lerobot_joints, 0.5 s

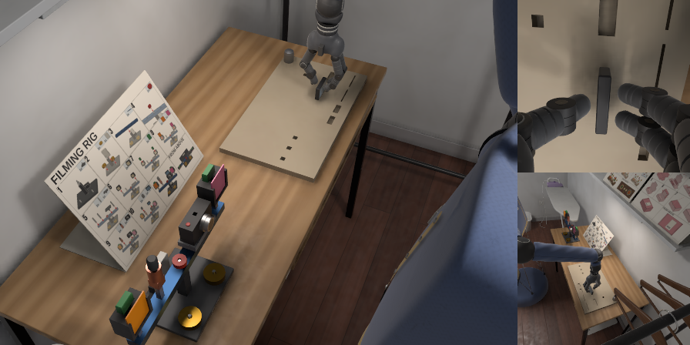R joints 107 61 -127 89 -69 9 -79, 752 -604 77, -1 1 -100, -96 -26 0, 25, tips 0 -25 176, 15 23 178, -15 23 178. Torso joints 714. Base. Camera 21 590 1156, 43 -52 -73, -77 -64 0
{"j1.pos": 107.4, "j2.pos": 61.0, "j3.pos": -126.8, "j4.pos": 88.8, "j5.pos": -68.7, "j6.pos": 8.9, "j7.pos": -78.6, "grip.pos": 17, "thumb_x.pos": 0.0, "thumb_y.pos": -24.9, "thumb_z.pos": 176.4, "index_x.pos": 15.2, "index_y.pos": 23.1, "index_z.pos": 178.3, "middle_x.pos": -15.2, "middle_y.pos": 23.1, "middle_z.pos": 178.0, "t1.pos": 713.9, "forward.pos": 0.0, "left.pos": 0.0, "turn_left.pos": 0.0}

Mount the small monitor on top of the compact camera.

{"j1.pos": 105.6, "j2.pos": 61.3, "j3.pos": -125.7, "j4.pos": 88.4, "j5.pos": -67.9, "j6.pos": 8.4, "j7.pos": -78.9, "grip.pos": 16, "thumb_x.pos": 0.0, "thumb_y.pos": -22.9, "thumb_z.pos": 176.3, "index_x.pos": 15.2, "index_y.pos": 20.8, "index_z.pos": 178.3, "middle_x.pos": -15.2, "middle_y.pos": 21.3, "middle_z.pos": 178.1, "t1.pos": 718.0, "forward.pos": -0.1, "left.pos": 0.1, "turn_left.pos": 0.0}
